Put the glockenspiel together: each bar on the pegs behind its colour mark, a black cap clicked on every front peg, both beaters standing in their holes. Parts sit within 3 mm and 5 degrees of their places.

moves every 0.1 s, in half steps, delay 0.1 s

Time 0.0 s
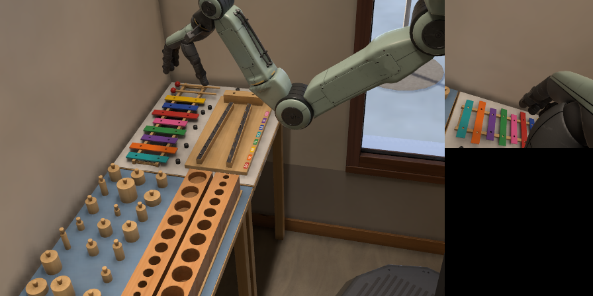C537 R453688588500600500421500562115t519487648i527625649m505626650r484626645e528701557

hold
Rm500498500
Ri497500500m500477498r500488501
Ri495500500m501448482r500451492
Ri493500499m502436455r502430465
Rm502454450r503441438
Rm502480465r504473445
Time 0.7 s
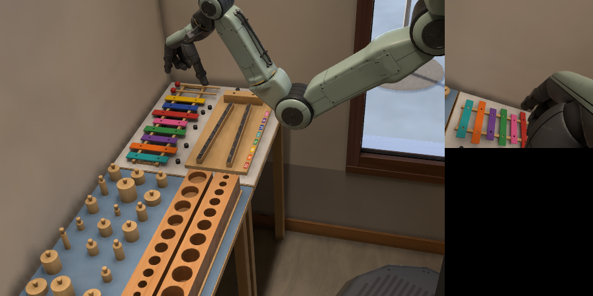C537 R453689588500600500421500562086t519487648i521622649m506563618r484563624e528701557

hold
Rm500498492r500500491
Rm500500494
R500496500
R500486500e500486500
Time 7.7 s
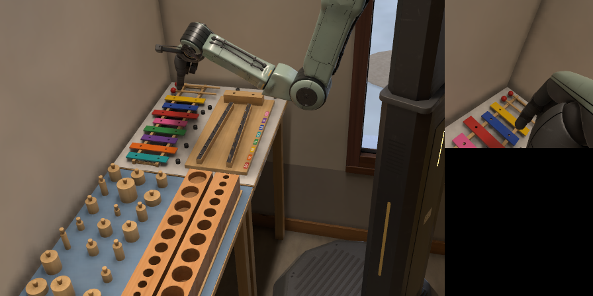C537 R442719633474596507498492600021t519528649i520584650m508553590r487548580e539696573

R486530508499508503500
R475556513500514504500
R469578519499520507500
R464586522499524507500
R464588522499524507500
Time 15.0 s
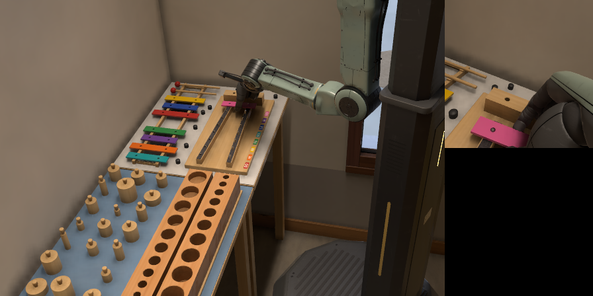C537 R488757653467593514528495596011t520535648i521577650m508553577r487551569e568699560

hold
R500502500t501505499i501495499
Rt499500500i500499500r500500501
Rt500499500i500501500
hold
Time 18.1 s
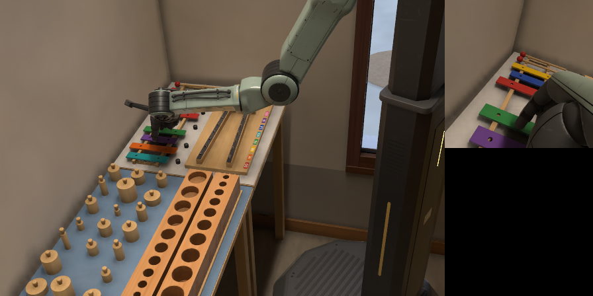C537 R421756617468594515529494596022t520528649i520585650m508553590r487548580e518689569

R500532504t500503500i500498500m500500499
R501522502t500501500i500501500m499500500
R502512499i500499500
Rt500503499i500497500r500500499
Rt500508498i500492499m500500496r500500497
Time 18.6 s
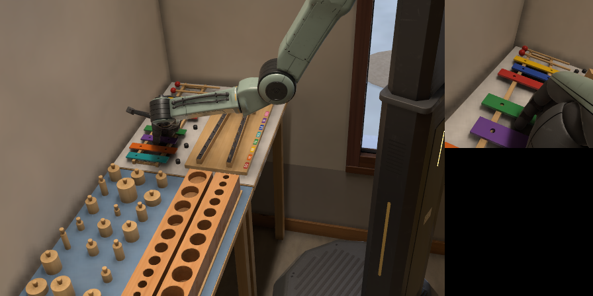C537 R421763618468594515529494596018t520531649i520583650m508553589r487548580e516688570

Rt501512497i501488497r500500496
Rt501508498i501493498m501500496r500500496
Rt501509498i501492498m501500496r500500497
Rr500500497
R500498500i501492498m500500496r500500497
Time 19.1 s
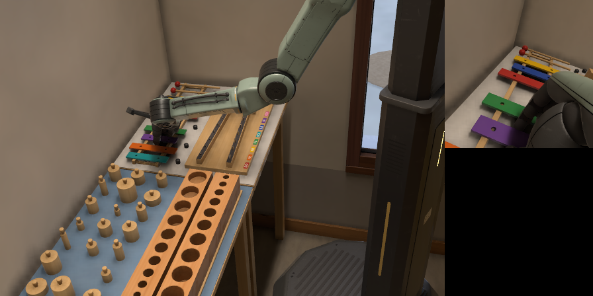C537 R421763618468594515529494596011t520536647i521578649m508553584r487548575e516688570

R500494500t500509498i501491498m500500496r500501497
R500482500r500501497
R503470501m500500496r500501497
R509448504502502499500
R521430509t501510498i501490498m500501497r500501498
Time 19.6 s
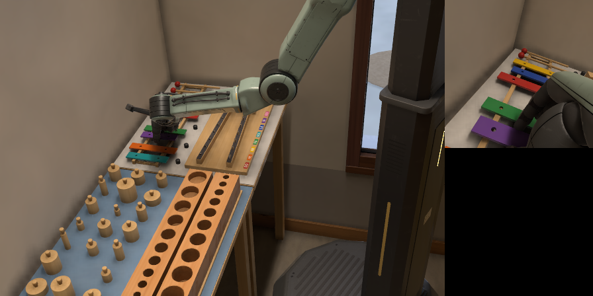C537 R421759618468594515529494596011t519536648i521578649m509553579r487550570e518689569

R549444519504500498500
R577474528505500497500
R592492534506500499500t502511498r500501499
R594498535508500498500
R594502535508500498500
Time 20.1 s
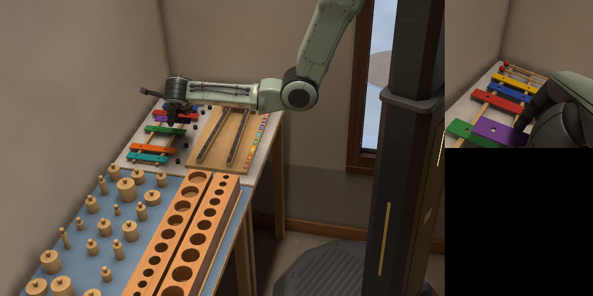C537 R437748624470593519529491595011t519536648i520578650m509554576r486551568e534695569

R592502534508500498500
R592502534508500498500
R592502534508500498500
R592502534508500498500
R592502534508500498500
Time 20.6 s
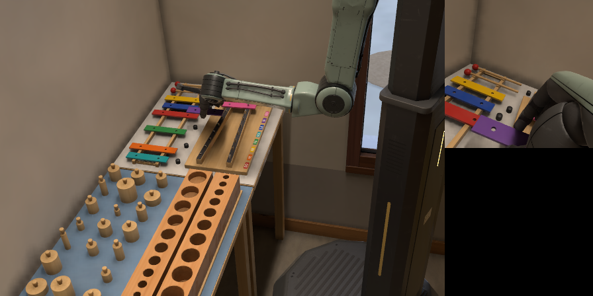C537 R462748634471593524528484595011t520536648i520578650m509554576r486551567e557699566

R589504533508502498500
R583506530508502498500
R554514519
R523524508
R505518504502500499500
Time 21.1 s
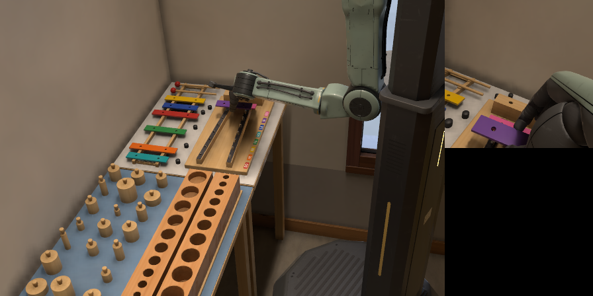C537 R484750642472591530528478593011t520536648i520578650m509554576r486551567e573699560

R500508500
hold
hold
R500502500498498501500
R500508500499496503500
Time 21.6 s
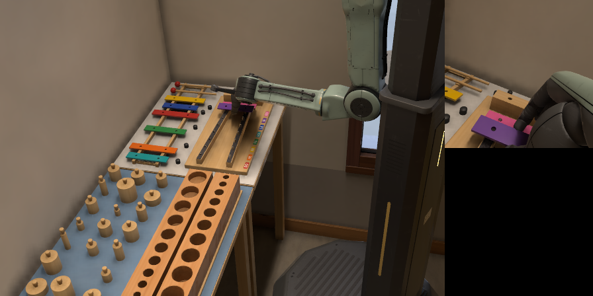C537 R485752642473591530528477593011t520536648i520578650m509554576r486551567e573699559

R500510500
R502510499
R500506500
hold
R500500500498500501500
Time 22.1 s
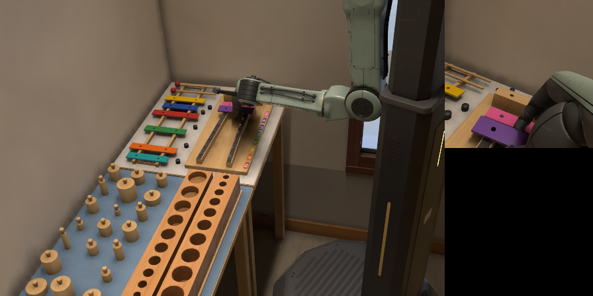C537 R485755642471591529527478594011t520536648i520578650m509554576r486551567e574699559

hold
R500498500
hold
R500500500500498500500
R501502502
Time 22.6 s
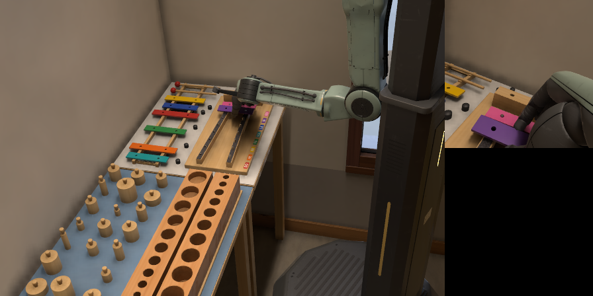C537 R485755642471591529527479594011t520536648i520578650m509554576r486551567e574699559

R501506502500498500500
R500508500t500511497
R500506500
hold
hold
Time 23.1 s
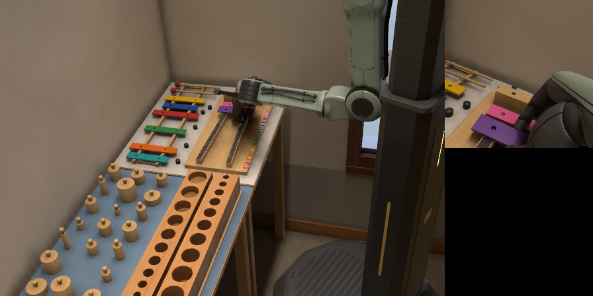C537 R485756642470591528525479594011t520536648i520578650m509554576r486551567e574699559

hold
R501502502t500505499i501495499
R501504502t500499500i500499500
Ri500501500
R500502500
R499500498t500500499i500502500
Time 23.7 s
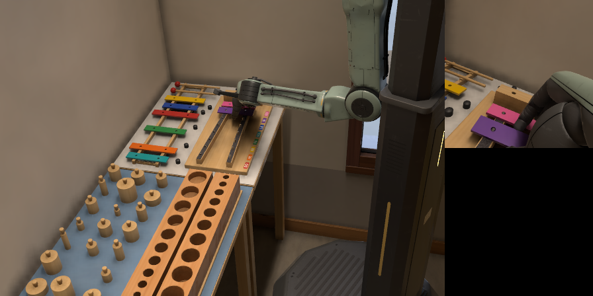C537 R485756642470591528525479594013t520534649i521578650m509554576r486551567e574699559

R498496496t500499500i500503500
R499484498t500496500i499506500
R494470501i499505500
R469466515497500499500t500495500i499503500m500499506r500498505
R438474529494502501500i500499500m500498509r500499506
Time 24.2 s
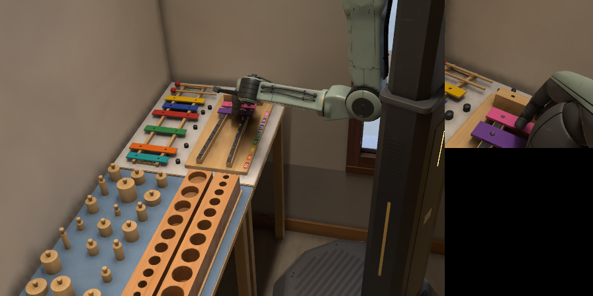C537 R484753642470591528525479594019t520531648i520584650m509554576r486551567e574699559

R417488541494502501500i500499500m499499510r500499506
R409502546491502500500t500499500m499500507r500499507
R407506547491502500500m500500503r500499506
R409504546492502502500m500500503
R409504546492502502500m500501502
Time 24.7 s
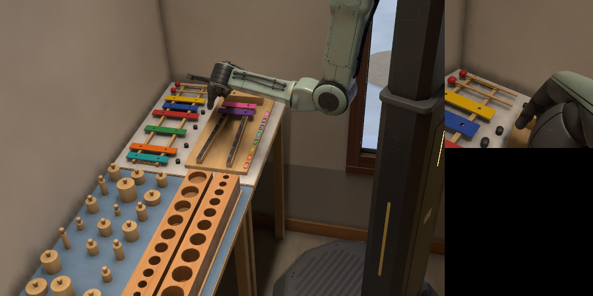C537 R462751652470593523527485595021t520528648i520584650m508552587r487549578e552699570

R409506546492502502500m500501502
R410508545492502502500r500499501
R417510541492502502500
R445516525
R478524510
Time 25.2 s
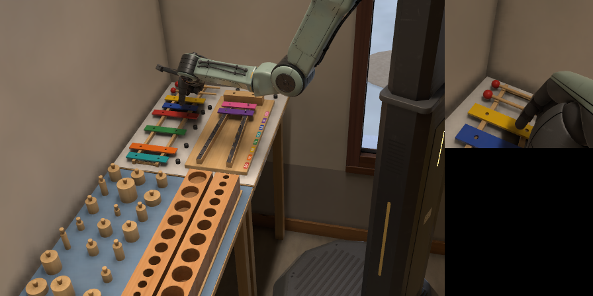C537 R438753664469594516529493595021t520528648i520584650m508552589r487548580e525690584

R496518502
hold
hold
hold
R502520499t500501500
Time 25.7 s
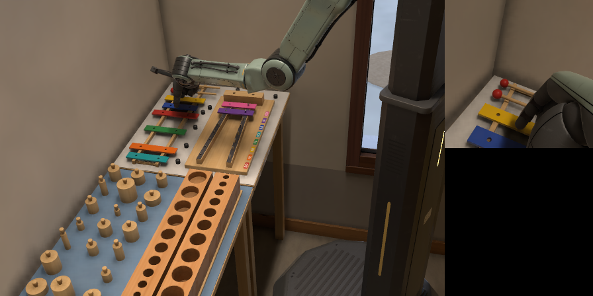C537 R435756666469594516529494595021t520528648i520584650m508552589r487548580e521688587

R502534499t499500500i500501500
R502532499t500504500i500497500m500500499r500500499
R501522502t500501500i500500501m500500501r500501500
R500512500t500502500i500497500
Rt500504499i500496499m499500500r500500499
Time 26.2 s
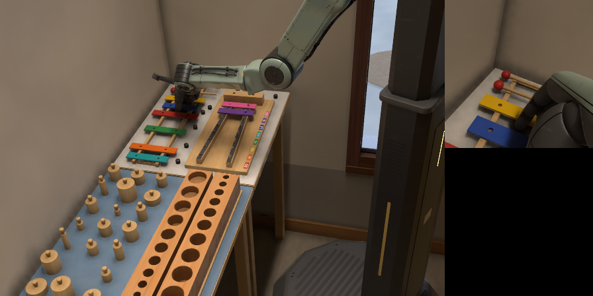C537 R435763666469594516529494595018t520531648i520583650m508552589r487548579e520687587

Rt500509499i501490498m500500496r500500496
Rt501512497i502489497
Rt501510498i501491498m500500496r500500496
Rt501510498i501491498m500500496r500500497
Rm500500496r500500497
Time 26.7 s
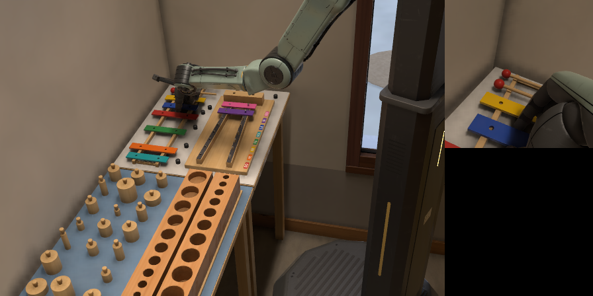C537 R435763666469594516529494595011t520536648i521578649m508552585r487549576e520687587

R500498500m500500496r500501497
R500494500t501510498i502489498m500500496r500501497
R500482500
R500470500m500500497r500501497
R509448495
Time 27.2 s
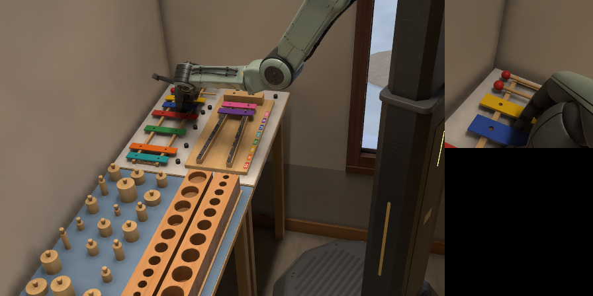C537 R435761666469594516529494595010t520536648i521578650m508552579r487550571e521688587

R522430486502500499500t501511497m500501498r500501497
R544444469504500500500
R567472452506500499500
R579494441508498498500
R581500440508498498500
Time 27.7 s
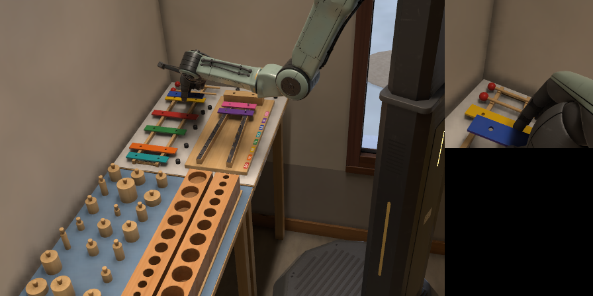C537 R444748659469593518529491595011t520536648i521578650m508553577r486551567e533694579

R582504441508500498500
R582504441510500497500
R582504441509500495500
R581504440507498496500
R580506442508498498500
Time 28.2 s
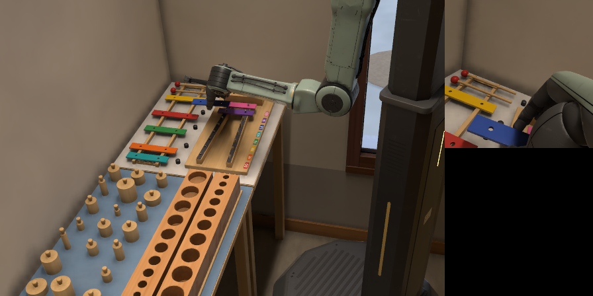C537 R464748645471592525528483594011t520536648i521578650m508553577r486551567e558699566

R574508448508500498500
R549518464
R521526484
R505520497
R500508500
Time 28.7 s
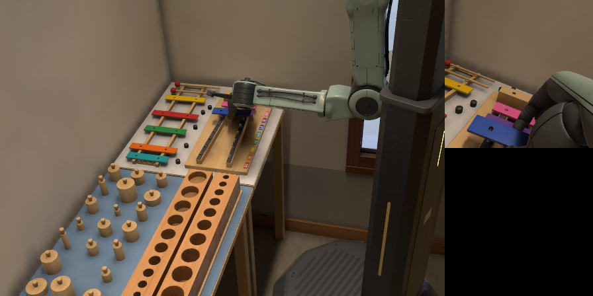C537 R482751633472591530527477593011t520536648i521578650m508553577r486551567e575698561

hold
hold
R501502497501502502500
R501504497501504502500
R501504497501504502500
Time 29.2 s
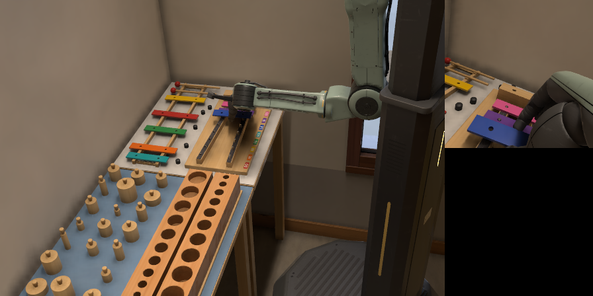C537 R482753632472591531528477593011t520536648i521578650m508553577r486551567e575698561

R499506498
R500508500
R500508500
R500506500
Rt502511497m500501499r500501500
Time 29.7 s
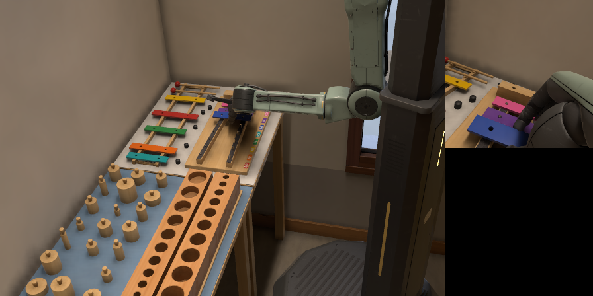C537 R482754632472591531530477593011t520536648i521578650m508553577r486551567e575699561

hold
hold
R502504499
R503510501
hold
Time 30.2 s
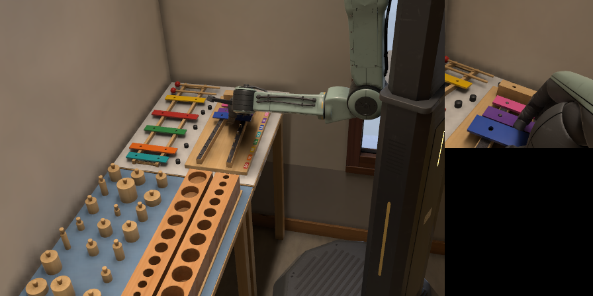C537 R482755632472591531530477593011t520536648i521578650m508554576r486552567e575699561

R500502500
hold
hold
R500502500t501505499i500495499
Rt499500500i500499500
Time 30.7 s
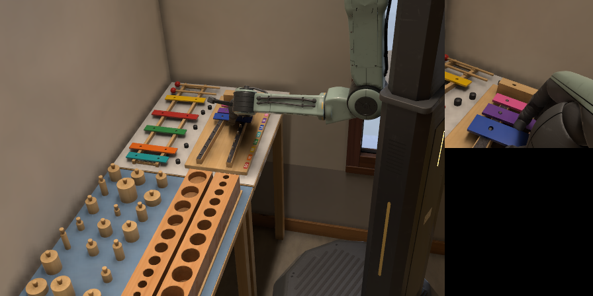C537 R483756632472591531530477593011t520536648i521578650m508554576r486552567e575699561

Rt500499500i500501500
hold
R499500498t500499500i500502500
R498496496
R499482498t500496500i499505500
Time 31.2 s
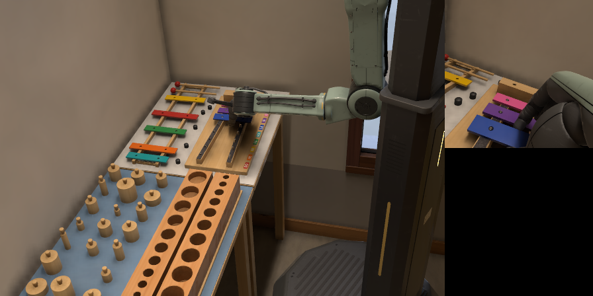C537 R482756632472591531530477593014t520534648i521580650m508554576r486552567e575699561

R495470496i499504500
R471468484497500499500t500496500m500499504r500499503
R440472469496500500500t500497500i500501500m500498508r500499506
R420486457494500501500m500498509r500499506
R411500451494500501500m500499508r500499507
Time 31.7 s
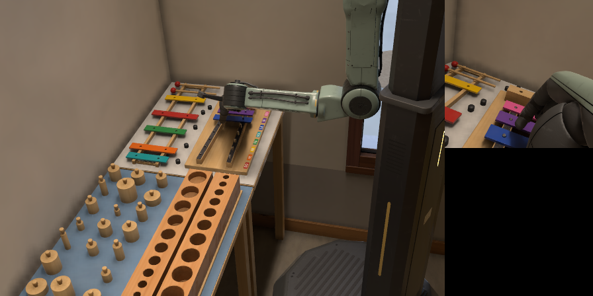C537 R474749627472591530530479593020t519529648i520585650m508553581r487551572e570699563

R409506450494500501500m500500506r500499506
R410504452492498502500m500500503r500498505
R411504451491498500500i499500500m500501502
R411504451491498500500
R410504452492498502500
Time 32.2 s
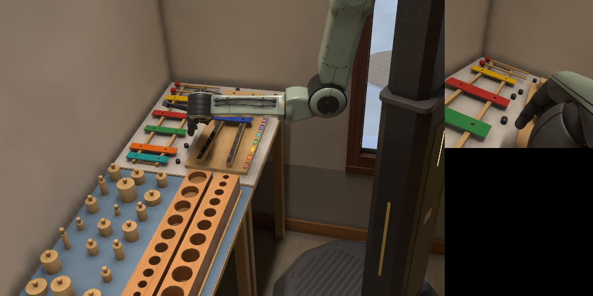C537 R449751613471593524530485594021t519529648i520585650m508552589r487548579e548698565

R410504452492498502500
R411504451492500502500
R412504452492500502500
R413506454494498501500
R421508456494498501500
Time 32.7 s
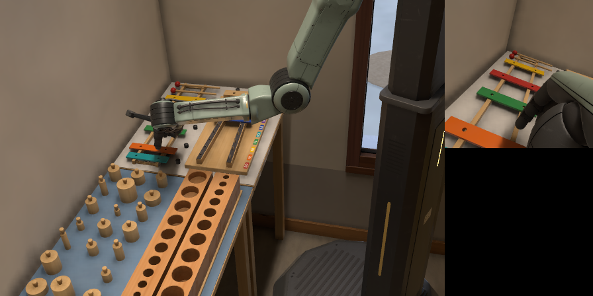C537 R424752599469593518530491595021t519529648i520585650m508553589r487548579e524692563

R448516472
R477524487
R495516496
R502504499
R503500501498500501500
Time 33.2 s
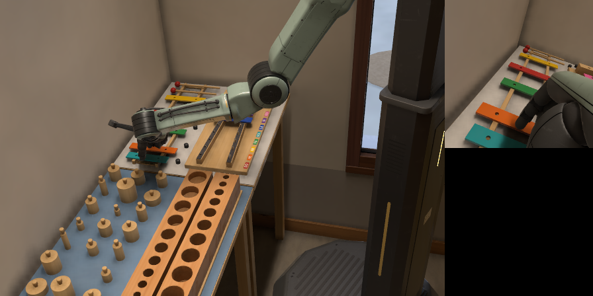C537 R414756593469594516529493595021t519529648i520585650m508553589r487548579e510685560

hold
R500504500t500501500i500498500
R501518502
R499530503t501505499i501494499m500500499r500500499
R499530503t500502500i500498500m500500501r500500501
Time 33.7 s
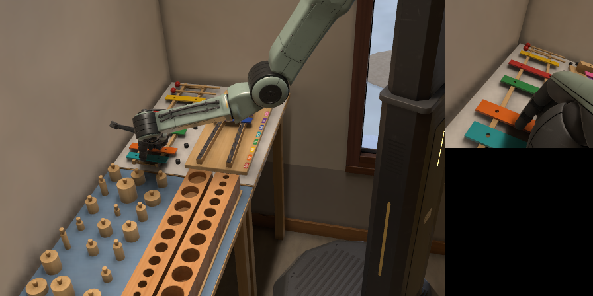C537 R415759593469594516529494595020t520529648i520583650m508553589r487548579e510685560

R500520500t500502500i500496500m499500500r500501500
R502510499t500498501i500501501m500500501r500500501
Rt500501500i500498500
Rt499500500i500501500
hold
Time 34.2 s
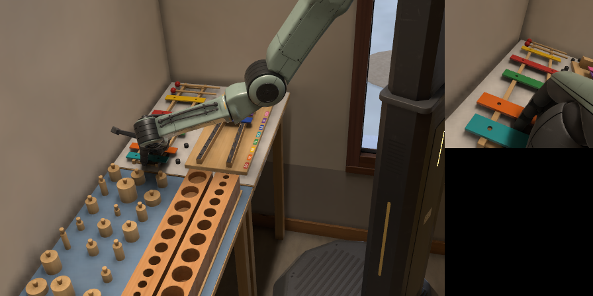C537 R414763593469594516529494595016t519531648i520581650m508553589r487548580e508684560

Rt500501500i500498500
Rt500504500i500495500
hold
Rt500501500i500499500
Rt501503499i501495498m500500499r500500499
Rt501508498i502490497m500500496r500500496
Rt501512497i502488496
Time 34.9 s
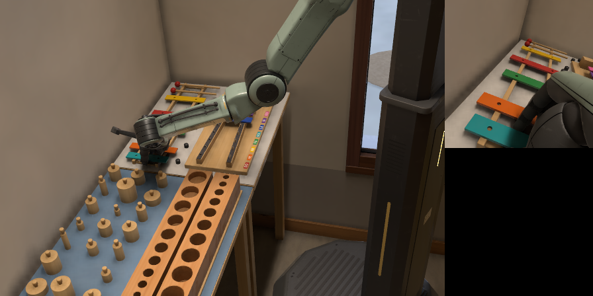C537 R414763593469594516529494595013t520533648i521577650m508553589r487548579e508684560

R500498500i501489497m500500496r500500496
R498494501t501512497m500500496r500500497
R500482500m500500496r500500497
R503466501m500500496r500500497
R512448505m500500496r500501497
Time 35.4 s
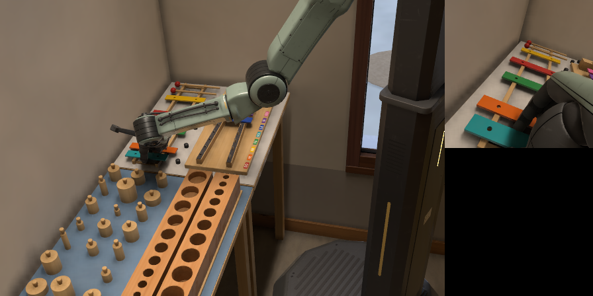C537 R414760593469594516529494595011t519534648i521576649m508553582r487548573e509684560

R521434509
R546448521504500498500m500500497r500501497
R573472533506500499500m500501497r500501497
R590492539508500498500
R596500541508500498500
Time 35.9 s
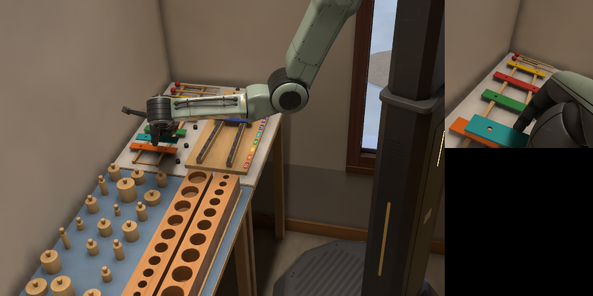C537 R427748599469593518529491595012t519534648i521576650m509554577r487550569e523691562

R594502542508500498500r500502499
R594502542508500498500
R594502542508500498500
R594502542508502498500
R593502540508500498500
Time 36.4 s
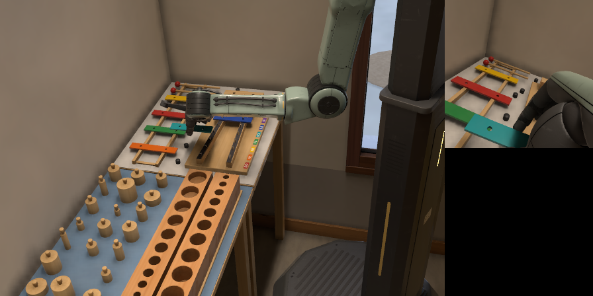C537 R453748611471593524528485595012t519534648i521576650m509554576r487552567e548698565

R593502540508500498500
R592502539508500498500
R586504537508502498500
R563514527
R530524513
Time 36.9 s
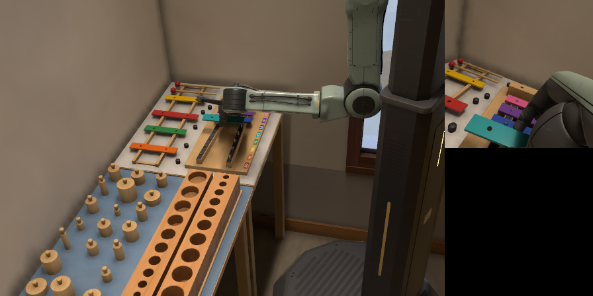C537 R477749622472591529528478594012t519534648i521576650m509554576r487552567e572699563

R509522504502500499500
hold
hold
hold
R500504500
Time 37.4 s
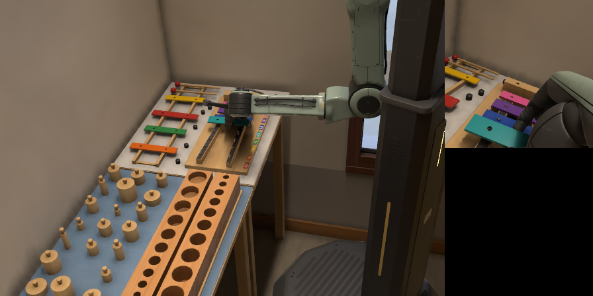C537 R480753623473591530528478593012t519534648i521576650m509554576r487552567e575699562

R501508502499500503500
R501510502
R503510501498500501500
hold
hold
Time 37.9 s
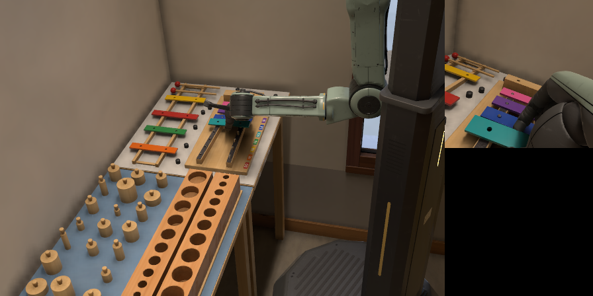C537 R480755623472591529528479594012t519534648i521576650m509554576r487552567e575699562

hold
R499506498500498500500
R499510498500496500500
hold
R500502500
hold
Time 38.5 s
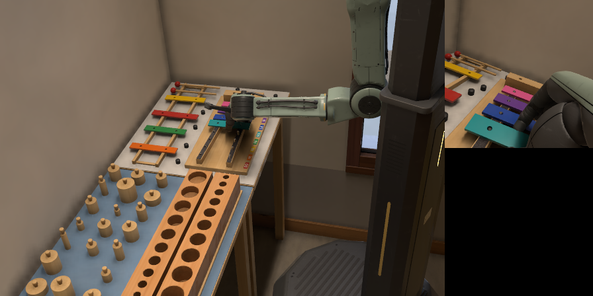C537 R480756623471591529527479594012t519534648i521576650m509554576r487552567e576698562

hold
R500502500t501509498i501492498
Rt500503499i500497499
Rt500499500i500501500
hold
R499500498t500499500i500501500
R500496496t500499500i500502500
R498482496t500497500i499503500
